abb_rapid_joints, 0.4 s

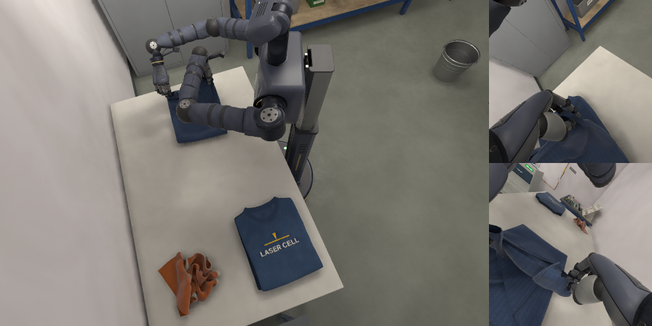R joints 67 35 -66 68 115 -81 -79, 565 -137 948, -4 17 -99, -25 95 17, 0, tips 14 51 119, 19 59 126, 4 57 125, -13 51 121, -28 54 109. L joints 83 -11 -92 85 77 -74 22, 367 -197 946, -9 35 -93, -24 90 36, 0, tips 16 -47 121, 30 -55 125, 4 -58 125, -13 -52 122, -28 -53 109. Torso joints 719. Base. Camera 113 813 2113, 5 -43 -90, -100 -3 -4
T_ROB_R: MoveAbsJ [67.3,34.9,-66.5,68.0,114.9,-81.0,-78.8], vmax, fine, tool0;
T_ROB_R: g_MoveTo 0.0;
T_ROB_R: Set_thumb [14.2,50.6,119.2];
T_ROB_R: Set_index [19.0,59.0,125.7];
T_ROB_R: Set_middle [3.6,56.5,124.6];
T_ROB_R: Set_ring [-12.7,51.3,121.3];
T_ROB_R: Set_little [-28.0,53.9,109.3];
T_ROB_L: MoveAbsJ [82.6,-10.9,-92.4,84.8,77.2,-73.8,21.6], vmax, fine, tool0;
T_ROB_L: g_MoveTo 0.0;
T_ROB_L: Set_thumb [15.7,-47.5,120.9];
T_ROB_L: Set_index [29.8,-55.2,125.1];
T_ROB_L: Set_middle [3.7,-58.4,125.5];
T_ROB_L: Set_ring [-12.7,-51.7,122.1];
T_ROB_L: Set_little [-27.8,-53.2,109.5];
Set_torso [718.7];
Set_base [0.0,0.0,0.0];

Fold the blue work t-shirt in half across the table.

T_ROB_R: MoveAbsJ [63.9,33.8,-66.4,61.6,115.1,-80.8,-86.2], vmax, fine, tool0;
T_ROB_R: Set_thumb [19.6,71.3,107.4];
T_ROB_R: Set_index [19.6,37.1,116.0];
T_ROB_R: Set_middle [4.7,47.4,120.3];
T_ROB_R: Set_ring [-12.7,51.7,121.3];
T_ROB_R: Set_little [-27.8,54.7,109.3];
T_ROB_L: MoveAbsJ [75.6,-15.0,-93.0,76.5,71.8,-74.1,17.7], vmax, fine, tool0;
T_ROB_L: Set_thumb [19.6,-74.0,105.9];
T_ROB_L: Set_index [19.4,-36.5,117.1];
T_ROB_L: Set_middle [4.5,-46.3,120.4];
T_ROB_L: Set_ring [-12.6,-51.2,121.9];
T_ROB_L: Set_little [-27.8,-51.9,109.5];
Set_torso [719.6];
